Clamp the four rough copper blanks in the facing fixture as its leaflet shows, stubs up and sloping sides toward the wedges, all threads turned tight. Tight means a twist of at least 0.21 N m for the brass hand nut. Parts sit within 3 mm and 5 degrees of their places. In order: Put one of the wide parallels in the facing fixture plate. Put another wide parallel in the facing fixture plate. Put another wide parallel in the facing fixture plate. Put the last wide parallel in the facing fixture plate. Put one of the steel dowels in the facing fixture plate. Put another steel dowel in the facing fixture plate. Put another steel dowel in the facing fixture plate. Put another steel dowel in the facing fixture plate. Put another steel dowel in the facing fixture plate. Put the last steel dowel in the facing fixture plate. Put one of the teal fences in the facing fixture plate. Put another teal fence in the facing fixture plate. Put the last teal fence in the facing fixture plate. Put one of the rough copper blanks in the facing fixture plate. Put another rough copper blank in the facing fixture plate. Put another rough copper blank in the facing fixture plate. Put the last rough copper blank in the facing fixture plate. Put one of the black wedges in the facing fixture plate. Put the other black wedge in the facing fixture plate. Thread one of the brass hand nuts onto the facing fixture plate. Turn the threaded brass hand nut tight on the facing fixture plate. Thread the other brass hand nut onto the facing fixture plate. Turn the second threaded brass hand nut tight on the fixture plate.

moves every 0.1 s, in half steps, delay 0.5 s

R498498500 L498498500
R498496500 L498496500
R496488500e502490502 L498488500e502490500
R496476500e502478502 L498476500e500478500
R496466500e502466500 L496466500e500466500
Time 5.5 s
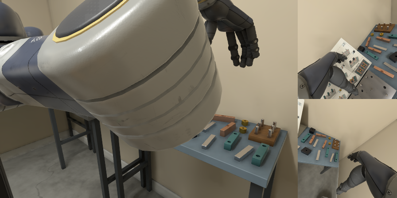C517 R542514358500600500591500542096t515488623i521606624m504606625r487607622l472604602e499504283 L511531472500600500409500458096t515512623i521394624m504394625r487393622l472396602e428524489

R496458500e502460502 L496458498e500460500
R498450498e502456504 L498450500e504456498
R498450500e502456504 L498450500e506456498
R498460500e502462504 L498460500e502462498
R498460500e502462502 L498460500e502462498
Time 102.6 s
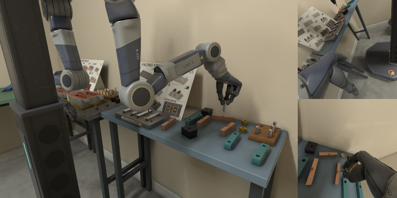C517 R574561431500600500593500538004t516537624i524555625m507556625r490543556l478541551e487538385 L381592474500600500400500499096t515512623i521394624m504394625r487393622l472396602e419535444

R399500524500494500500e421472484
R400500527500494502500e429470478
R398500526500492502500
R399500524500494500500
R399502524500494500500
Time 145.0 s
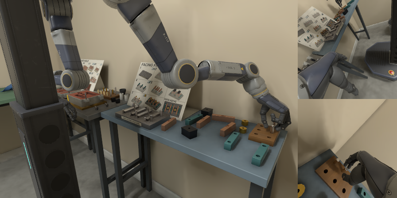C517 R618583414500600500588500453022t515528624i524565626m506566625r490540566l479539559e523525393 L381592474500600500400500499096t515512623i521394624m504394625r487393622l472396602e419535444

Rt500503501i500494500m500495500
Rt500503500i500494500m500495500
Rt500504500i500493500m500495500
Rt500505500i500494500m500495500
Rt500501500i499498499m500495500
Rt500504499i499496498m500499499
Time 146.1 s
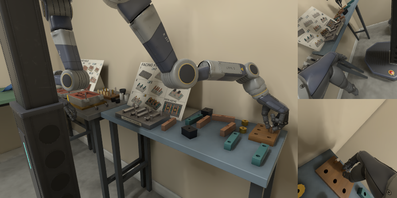C517 R618583414500600500588500453004t515534625i524552626m506555626r490540566l479539559e523525393 L381592474500600500400500499096t515512623i521394624m504394625r487393622l472396602e419535444

Rr500500497l500500498
R498492500r500501498l500500498
R498482500
R498468498
R498454498
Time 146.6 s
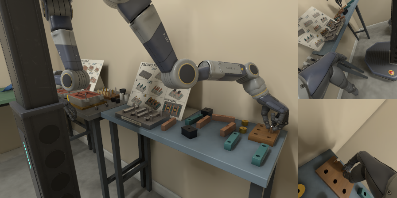C517 R618584414500600500588500453003t514535624i524550626m506555625r490540562l479540556e523525393 L381592474500600500400500499096t515512623i521394624m504394625r487393622l472396602e419535444

R492440502500496500500
R484428507500490500500
R463430516500484500500e481514485
R436444529500478500500t502508498m500497498r499501499l500501499
R416464537500474500500t502509497i500499499m500496498r499501498
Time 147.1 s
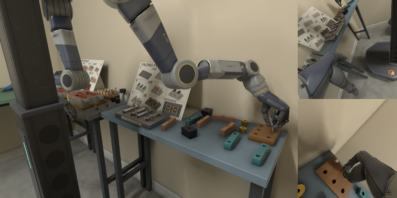C517 R618580414500600500588500453003t514535624i524550626m506555625r490541559l479540554e523525393 L381592474500600500400500499096t515512623i521394624m504394625r487393622l472396602e419535444

R406482543500472500500l500501498
R401496545500474502500r500501498
R401500545500474502500
R403500545500474500500
R404500543500474500500
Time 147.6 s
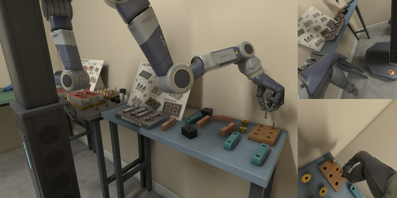C517 R611563418500600500593500463003t514535624i524550626m506555625r490541559l479540554e517529390 L381592474500600500400500499096t515512623i521394624m504394625r487393622l472396602e419535444

R404500543500474502500
R404500543500474502500
R403500545500474500500
R404500543500474500500
R404500543500474502500
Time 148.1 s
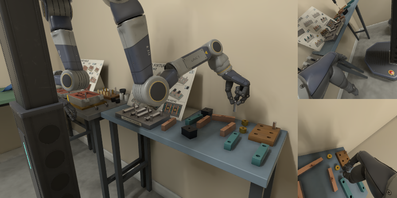C517 R584561430500600500599500488002t514535624i524550625m506555625r490543557l478541552e498536388 L381592474500600500400500499096t515512623i521394624m504394625r487393622l472396602e419535444

R406500541500474502500
R406500541500474502500
R404498543500474500500
R404498543500474500500
R404500543500474502500
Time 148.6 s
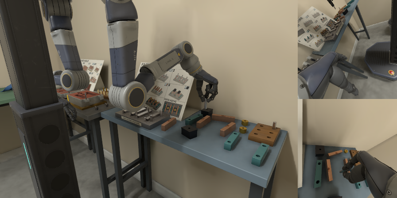C517 R558561442500600500599500513002t514536624i524550625m506555625r490543557l478541552e481538385 L381592474500600500400500499096t515512623i521394624m504394625r487393622l472396602e419535444

R404500543500474502500e487496487
R406500543502474500500e493496490
R406500541502474500500
R406500541500474502500
R406498543500474502500
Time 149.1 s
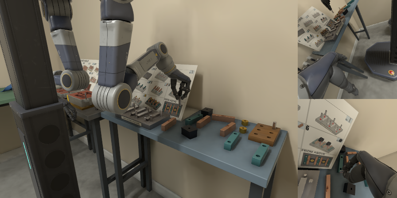C517 R531561454500600499593500537002t514536624i524550625m506555625r490543557l478541552e472537379 L380592474500600500400500499096t515512623i521394624m504394625r487393622l472396602e419535444

R406500543500474500500
R406500543500474500500
R406498543500474502500
R406500541500474502500
R406502541500474502500
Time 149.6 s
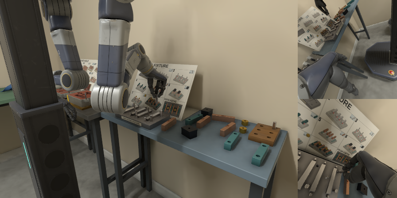C517 R505561466500600500581500559002t514536624i524550625m506555625r490543557l478541552e473537377 L380592474500600500400500499096t515512623i521394624m504394625r487393622l472396602e419535444

R410518539500474502500
R422542536502474502500
R443554525502480502500
R471554510500488502500e502498504
R492544502e500502494
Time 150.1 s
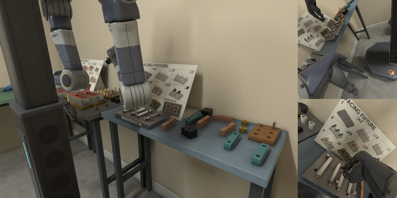C517 R478561478500600499563500577002t514536624i524550625m506555625r490543557l478541552e490537390 L380592474500600500400500499096t515512623i521394624m504394625r487393622l472396602e419535444

R500526498t503509498i500501500m500495498r500501499l500501499e499504490
R500512496502500500500
R500506498
hold
R500500498
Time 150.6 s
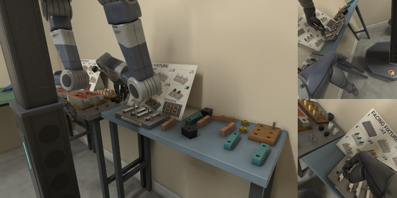C517 R460572487500600499547501588002t514536624i524550625m506555625r490543557l478541552e496535402 L380592474500600500400500499096t515512623i521394624m504394625r487393622l472396602e419535444

hold
hold
hold
hold
hold
